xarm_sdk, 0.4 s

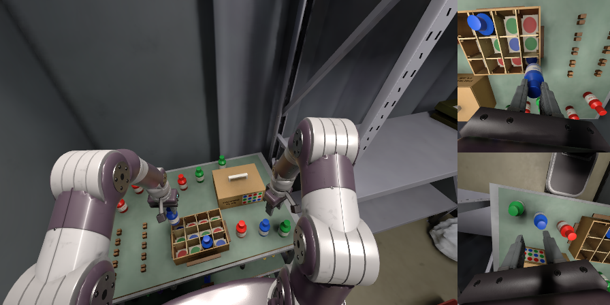R 365 -290 201, 0 0 -100, -36 93 0, 38. L 464 102 193, 10 -2 -100, 21 98 0, 26. Base. Camera 22 -22 879, 70 -18 -69, -25 -97 0
right.set_servo_cartesian([365.5, -290.2, 201.0, -179.8, 0.0, -158.8])
right.set_gripper_position(342)
left.set_servo_cartesian([464.1, 102.4, 193.2, 179.8, 5.7, 168.1])
left.set_gripper_position(235)
base.move(0.0, 0.0, 0.0)

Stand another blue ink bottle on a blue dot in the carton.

right.set_servo_cartesian([365.8, -289.8, 200.9, -179.7, 0.0, -158.9])
left.set_servo_cartesian([456.8, 94.8, 190.0, 180.0, 5.4, 166.8])
left.set_gripper_position(191)
base.move(0.1, 0.0, 0.0)
